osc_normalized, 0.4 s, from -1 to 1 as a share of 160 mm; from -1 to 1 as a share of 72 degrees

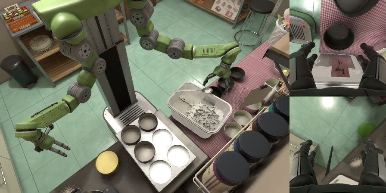R 217 -576 97, 0 0 -100, 81 59 0, 126, tips 18 -74 147, 18 74 147, -18 74 147, -18 -74 147. L 532 386 98, 8 -30 -95, 97 24 0, 117, tips 18 67 147, 18 -67 146, -18 -67 147, -18 67 146. Base. Camera 838 -343 1032, -48 31 -82, 63 77 -8

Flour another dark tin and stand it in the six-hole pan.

[0.000, 0.000, 0.000, 0.000, 0.000, 0.000, -1.00, 0.000, 0.000, 0.000, 0.000, 0.000, 0.000, 0.000, 0.000, 0.000, 0.000, 0.000, 0.000, 0.008, 0.022, -0.269, 0.001, 0.008, -0.001, -0.85, 0.000, 0.000, 0.000, 0.000, 0.000, 0.000, 0.000, 0.000, 0.000, 0.000, 0.000, 0.000, 0.000, 0.000, 0.000]
